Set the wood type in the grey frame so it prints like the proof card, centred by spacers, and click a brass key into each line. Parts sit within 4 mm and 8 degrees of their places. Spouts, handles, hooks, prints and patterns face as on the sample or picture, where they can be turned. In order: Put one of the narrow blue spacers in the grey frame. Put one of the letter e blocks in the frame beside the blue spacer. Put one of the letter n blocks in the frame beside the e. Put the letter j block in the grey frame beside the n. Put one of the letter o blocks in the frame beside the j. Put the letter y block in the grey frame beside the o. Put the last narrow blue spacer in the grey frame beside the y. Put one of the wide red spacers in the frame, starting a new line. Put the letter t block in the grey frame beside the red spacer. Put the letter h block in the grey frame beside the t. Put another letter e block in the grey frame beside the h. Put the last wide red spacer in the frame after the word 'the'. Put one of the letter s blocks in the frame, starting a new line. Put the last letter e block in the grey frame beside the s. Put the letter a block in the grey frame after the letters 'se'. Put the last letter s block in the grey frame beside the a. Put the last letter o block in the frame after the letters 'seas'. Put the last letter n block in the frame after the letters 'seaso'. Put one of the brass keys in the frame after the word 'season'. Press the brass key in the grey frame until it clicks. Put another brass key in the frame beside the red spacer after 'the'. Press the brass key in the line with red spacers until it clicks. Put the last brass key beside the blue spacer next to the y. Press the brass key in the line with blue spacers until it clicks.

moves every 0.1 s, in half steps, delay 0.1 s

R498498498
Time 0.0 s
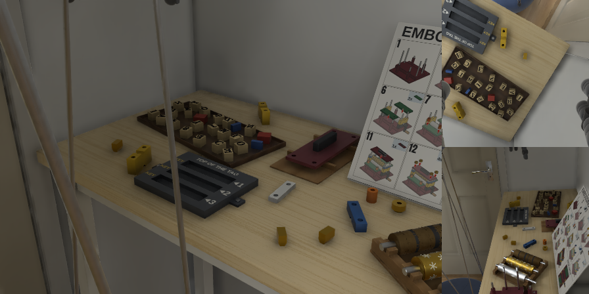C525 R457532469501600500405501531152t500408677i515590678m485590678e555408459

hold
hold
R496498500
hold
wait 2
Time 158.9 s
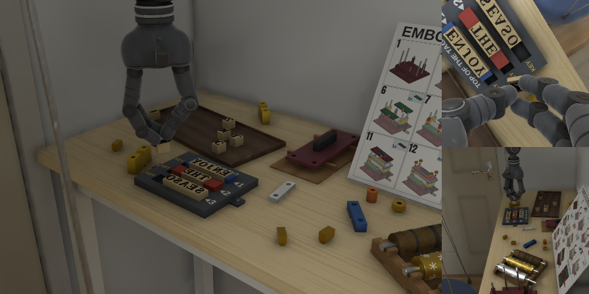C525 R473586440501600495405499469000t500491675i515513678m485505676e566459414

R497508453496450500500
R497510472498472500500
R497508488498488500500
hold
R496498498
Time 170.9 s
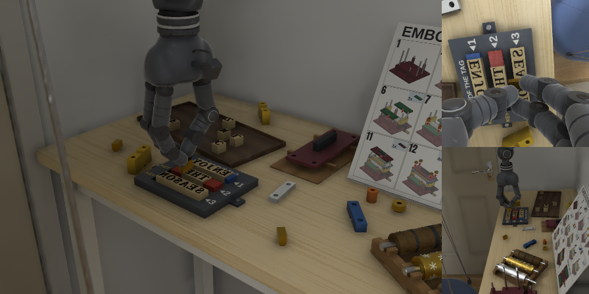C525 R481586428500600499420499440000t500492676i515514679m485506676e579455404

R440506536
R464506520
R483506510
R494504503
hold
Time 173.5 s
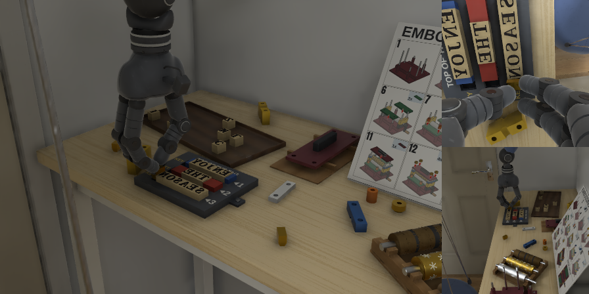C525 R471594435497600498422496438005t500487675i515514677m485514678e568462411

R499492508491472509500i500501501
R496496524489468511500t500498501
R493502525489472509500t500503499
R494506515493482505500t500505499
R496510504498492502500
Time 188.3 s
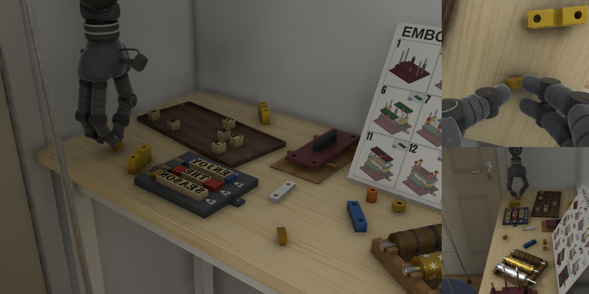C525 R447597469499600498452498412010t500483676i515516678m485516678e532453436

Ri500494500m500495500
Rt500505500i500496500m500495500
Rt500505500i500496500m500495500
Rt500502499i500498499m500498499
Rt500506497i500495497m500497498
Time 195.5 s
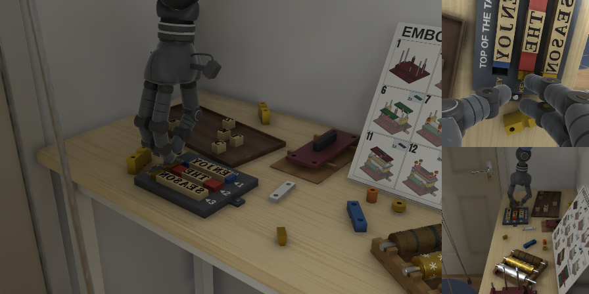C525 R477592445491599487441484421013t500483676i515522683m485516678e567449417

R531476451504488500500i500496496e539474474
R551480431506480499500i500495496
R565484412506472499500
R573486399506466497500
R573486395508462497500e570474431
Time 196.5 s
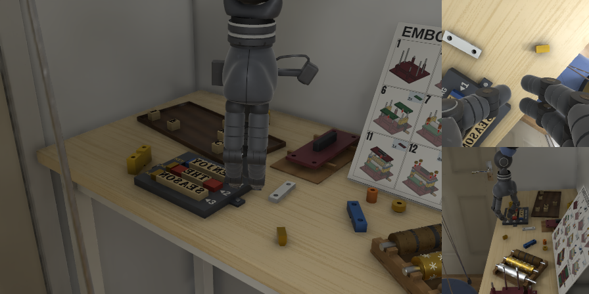C525 R509584402499600497489497401010t500483676i515516679m485516678e596437389

R535494449500488496500e550532403
R521496468500494498500e532526429
R510496485e516512459
Re508506481
hold
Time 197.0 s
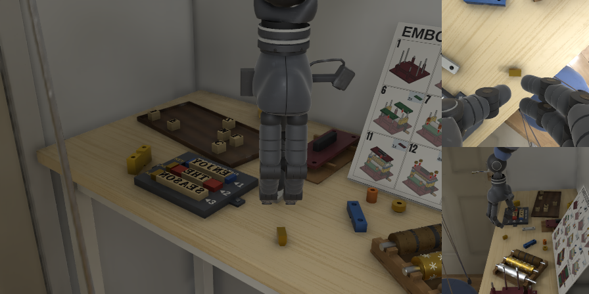C525 R517583392500600498498498400010t500483676i515516679m485516678e606442369

hold
hold
R498512498500506500500
R498528498500514500500
R498534500500516500500
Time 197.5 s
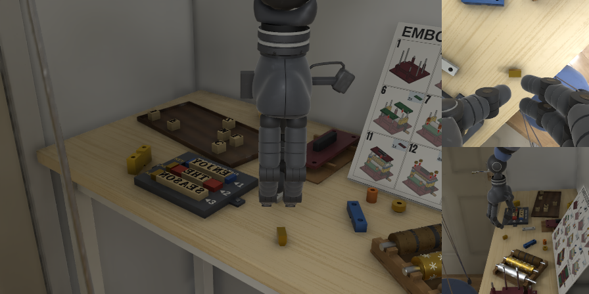C525 R516586392500600497493497400010t500483676i515516679m485516678e606444368

R498534500500514500500
R496534500500510500500
R496532498500506498500
R498524500
R498516500502502500500
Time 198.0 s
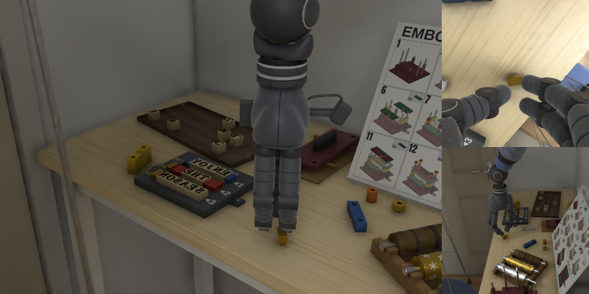C525 R516595392500600497485497401010t500483676i515516679m485516678e604450369

R498510498e503502490
R498504498
hold
hold
Rt500503501i500495500m500496500
Rt500504501i500494500m500495500
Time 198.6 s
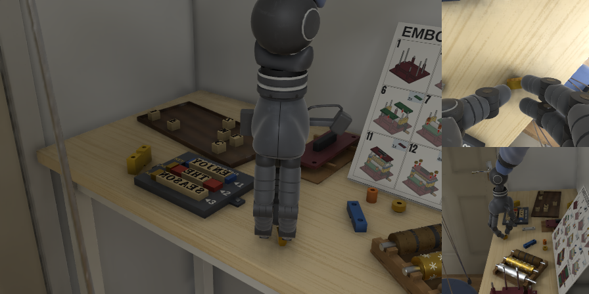C525 R516597392500600498484498401010t500483676i515516679m485516678e604451368

Rt500505500i500494499m500495500
Rt500506500i500494500m500495500
Rt500503500i500499500m500498500
Rt500504498i500496498m500497498
Rt500507496i500493497m500495498
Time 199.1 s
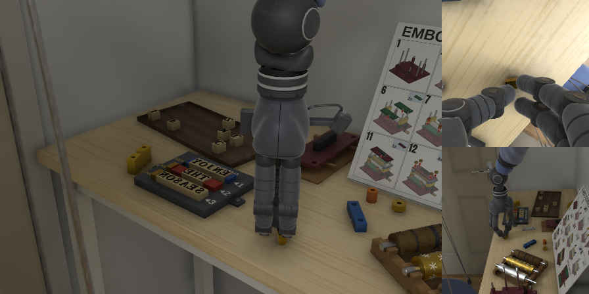C525 R516596392500600498484498401000t500489677i515510679m485510678e604451368

Rt500510495i500491496m500494497
hold
hold
R498496498
R498490498
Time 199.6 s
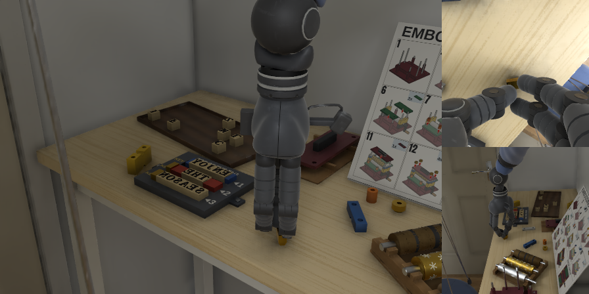C525 R517596392500600498484498401000t500490676i515512679m485505676e604451368

R498470500
R494454503
R484450520500506500500
R469458543500516500500
R452472573500526498500e464492575
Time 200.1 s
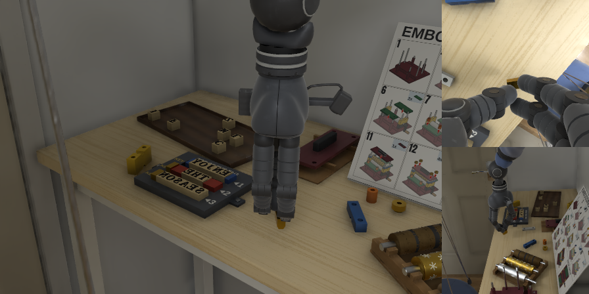C525 R515588395499600498481498402000t500491676i515512679m485505676e604446372

R438488594498534498500e446506595
R433496606500542498500e440514592
R433498604500546498500e441516582
R433496602502548500500e440512576
R433496602502546500500
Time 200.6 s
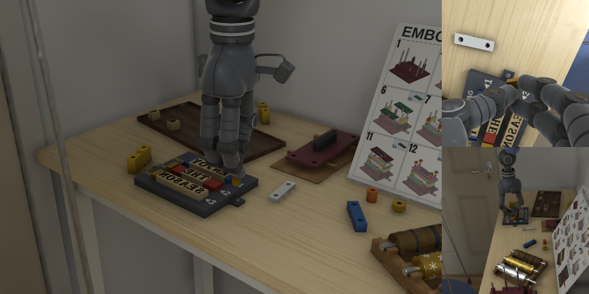C525 R501586418500600498452498412000t500491676i515512679m485505676e591448392

R435496600502542500500
R438498592502536500500
R448502577502528498500
R460506558502520498500
R474510536502510500500
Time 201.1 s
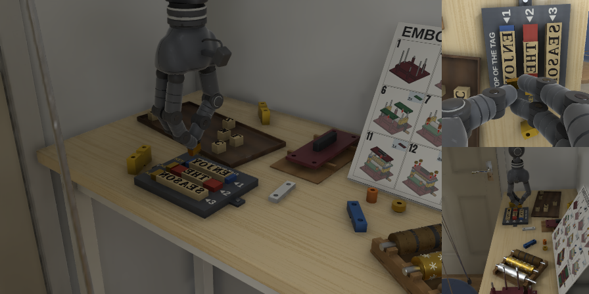C525 R484586444500600499423499436000t500491676i515512679m485505676e572453411

R486508517502504500500
R496504504
R498500500
hold
hold
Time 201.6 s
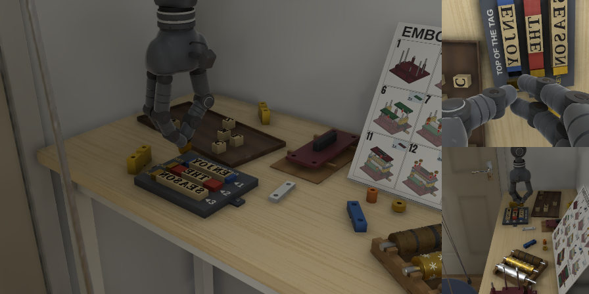C525 R481588448500600500421500439000t500491676i515512679m485505676e571455412

R502508500494502503500e502500498
R506516501489504507500
R506518501491502505500
R502514498
R498510496
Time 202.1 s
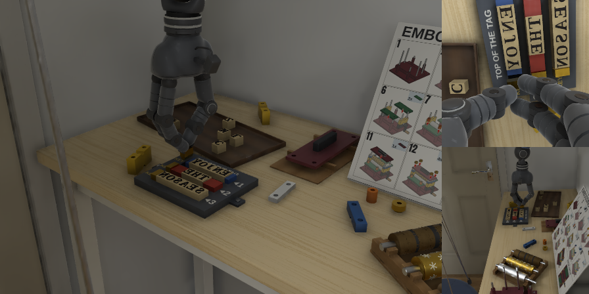C525 R483592448497600494420494440000t500491676i515512679m485505676e571456411

R496506496
R494502495
R494500495
R496502498
R498502500
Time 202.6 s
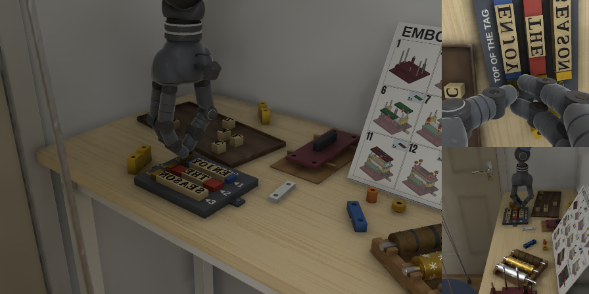C525 R482594447497600494420494440000t500491676i515512679m485505676e570457411

R500502500
R500502500
hold
hold
hold
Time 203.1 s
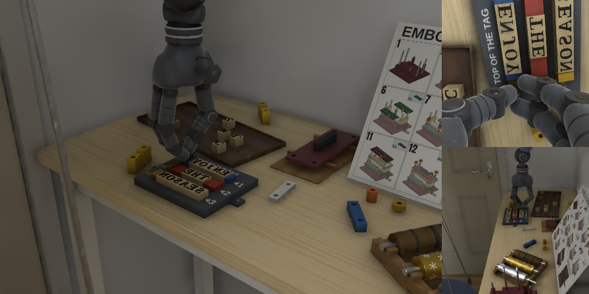C525 R482595447497600494420494440000t500491676i515512679m485505676e570458411

Rt500507497i500490496m500499500
Rt500502498i500495497m500504501
Rt500496500i500501498m500508502
Rt500494501i500503499m500509502
Rt500493501
Rt500496501
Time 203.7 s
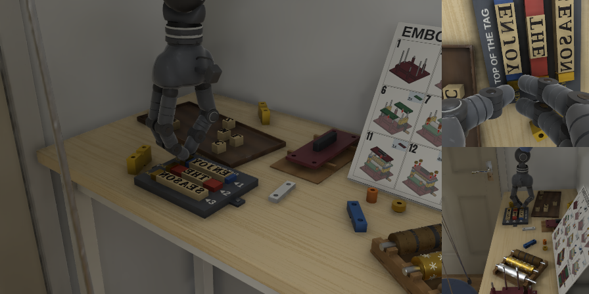C525 R482595448497600494420494440006t500485677i515514678m485513678e570458411

R496494500498494502500t500499500
R498488500497482506500
R499486508495470508500
R500494522495464510500
R495502526495470510500
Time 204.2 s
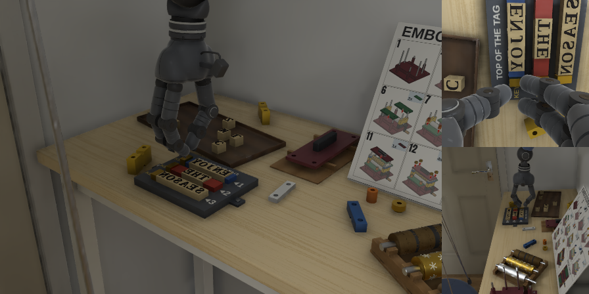C525 R482593450493599490433488427008t500484677i515515678m485514678e570456412

R497508514497482506500
R498510502498490504500
R498512498
R496514498500500500500
R496518496
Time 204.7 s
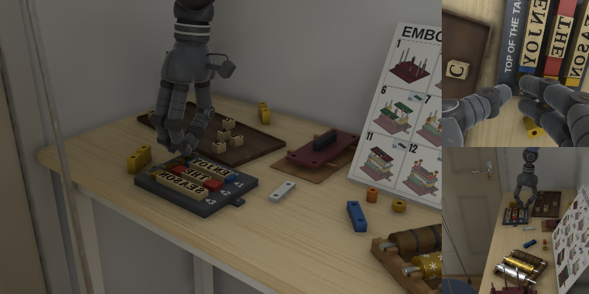C525 R482595452490599487441484421008t500484677i515514677m485514678e569456413

R496524496
R496530498e494514499
R498530498i500502504
Ri500503506
R498528500
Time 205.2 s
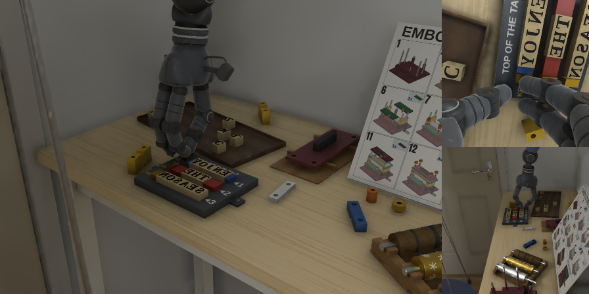C525 R482596451491599485441483421007t500484677i515513674m485514678e567456414

Ri500503507
hold
R500518500i500504508
R500498500i500504508
R500484500t500490500i500516507m500510500
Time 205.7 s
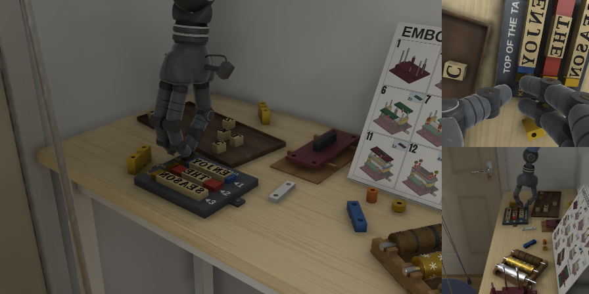C525 R482595452491598485441483421008t500484676i515514679m485514678e567456414

R498474498t500482500i500521504m500518500
R499464490t500481500i500525500m500519500
R502456478504500498500i500512496
R506446462506502497500i500503496
R511430449509502493500i500498497e539458478
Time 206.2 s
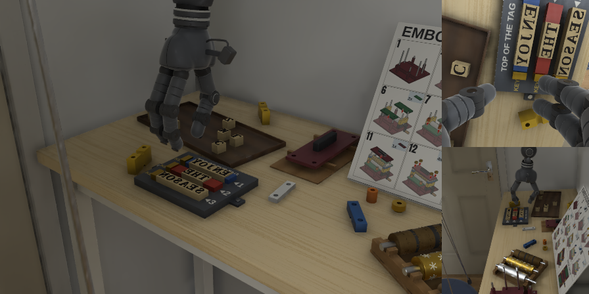C525 R483586448492599489440486421050t500463677i515537679m485534678e573451411

R514418439511502491500e541448476
R515412435511502489500e539444478
R512418441509502491500
R509432451507502493500
R506452464
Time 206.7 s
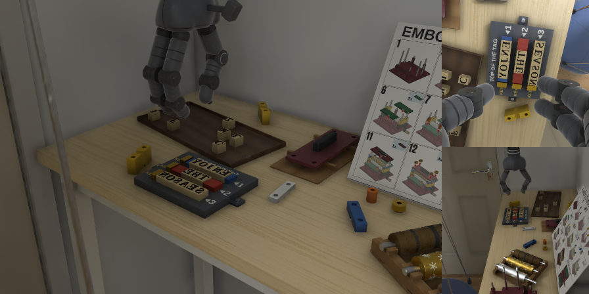C525 R487565433499600500438499421050t500463677i515535678m485535678e582438405

R504470478500500498500
R501486490500500498500
R498494496
hold
hold
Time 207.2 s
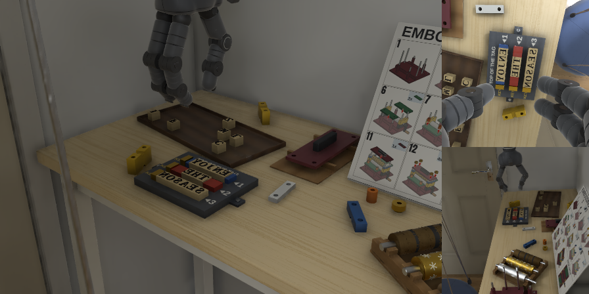C525 R488561430500600501438500422050t500463677i515535678m485535678e584435404

hold
hold
hold
hold
hold
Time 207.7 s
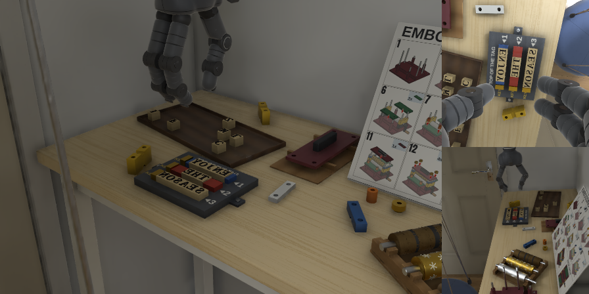C525 R488561430500600500438500422050t500463677i515535678m485535678e584435404

hold
hold
hold
hold
hold
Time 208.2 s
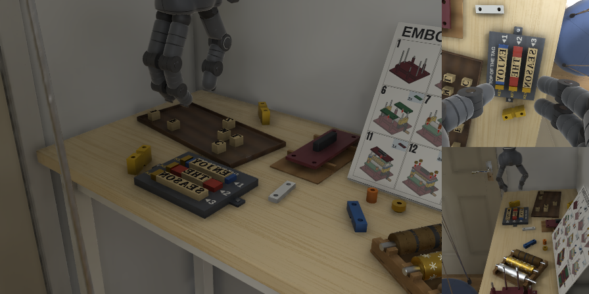C525 R488561430500600500438500422050t500463677i515535678m485535678e584435404

done
